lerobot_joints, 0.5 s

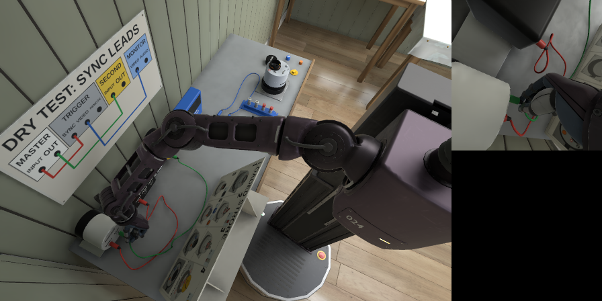R joints 49 70 -81 60 -68 54 -18, 434 -487 830, 70 13 -71, -72 21 -67, 0, tips 12 33 105, 20 47 106, 6 44 106, -8 36 47, -18 35 43. Torso joints 741. Base. Camera 390 -196 1644, -42 -26 -87, -59 81 5
{"j1.pos": 48.6, "j2.pos": 69.7, "j3.pos": -81.5, "j4.pos": 59.8, "j5.pos": -68.2, "j6.pos": 53.7, "j7.pos": -17.8, "grip.pos": 0, "thumb_x.pos": 11.8, "thumb_y.pos": 32.6, "thumb_z.pos": 105.5, "index_x.pos": 20.1, "index_y.pos": 46.5, "index_z.pos": 105.9, "middle_x.pos": 5.7, "middle_y.pos": 43.8, "middle_z.pos": 106.4, "ring_x.pos": -8.5, "ring_y.pos": 35.9, "ring_z.pos": 46.9, "little_x.pos": -18.3, "little_y.pos": 34.9, "little_z.pos": 42.7, "t1.pos": 741.2, "forward.pos": 0.0, "left.pos": 0.0, "turn_left.pos": 0.0}

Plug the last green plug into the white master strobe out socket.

{"j1.pos": 48.7, "j2.pos": 67.6, "j3.pos": -80.3, "j4.pos": 52.7, "j5.pos": -66.0, "j6.pos": 56.5, "j7.pos": -23.2, "grip.pos": 0, "thumb_x.pos": 15.1, "thumb_y.pos": 58.7, "thumb_z.pos": 93.2, "index_x.pos": 17.3, "index_y.pos": 34.0, "index_z.pos": 100.4, "middle_x.pos": 4.0, "middle_y.pos": 30.1, "middle_z.pos": 98.9, "ring_x.pos": -8.6, "ring_y.pos": 36.0, "ring_z.pos": 46.8, "little_x.pos": -18.0, "little_y.pos": 35.0, "little_z.pos": 42.6, "t1.pos": 741.3, "forward.pos": 0.0, "left.pos": 0.2, "turn_left.pos": 0.0}
